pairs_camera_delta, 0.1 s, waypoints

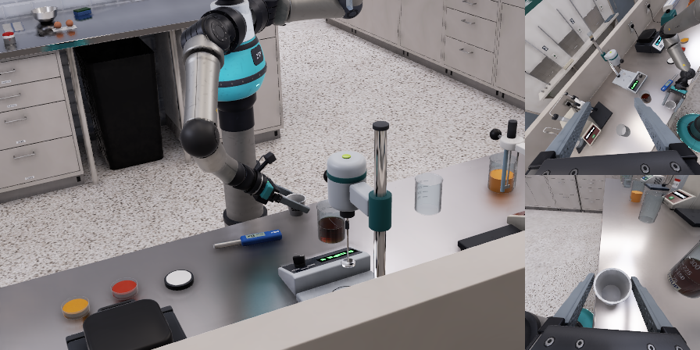R 105 78 1957, 81 36 46, 30 41 -86, 67. L 265 -458 1799, 0 87 -49, -82 28 50, 80. Camera 980, -7 -89 -45

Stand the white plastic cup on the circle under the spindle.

R: position x=+0 y=-1 z=+0 rotation rx=+0.2 ry=+0.1 rz=+0.2 grip=-3 | L: position x=+0 y=+0 z=-1
